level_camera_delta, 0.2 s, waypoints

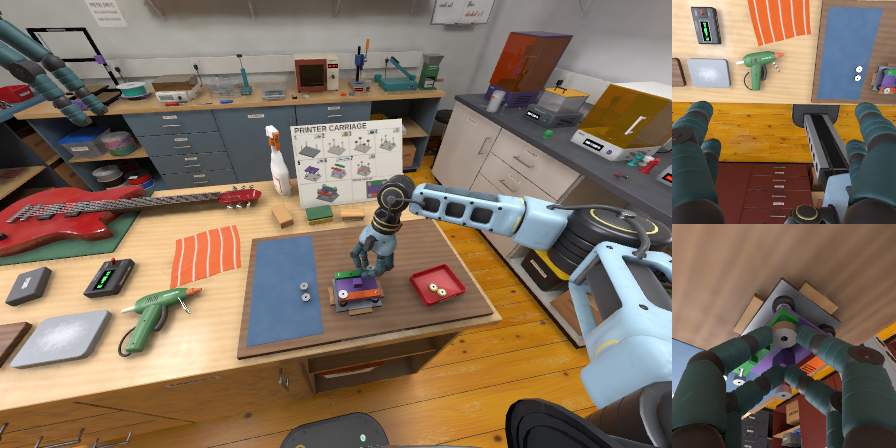R 81 494 323, -20 96 -21, 71 0 -70, 14, tips 18 -15 131, 19 16 131, -19 6 128, -19 -6 127. L -372 96 282, 0 100 0, 98 0 17, 112, tips 19 66 131, 19 -66 131, -19 -66 131, -19 66 131. Base. Head -10 45. Camera 1447, 0 71 70, 100 0 0

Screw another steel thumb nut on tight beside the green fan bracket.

R496501509500575500486t500513495i500479491m500489495r500510495 L500500500500500500500 B500500500
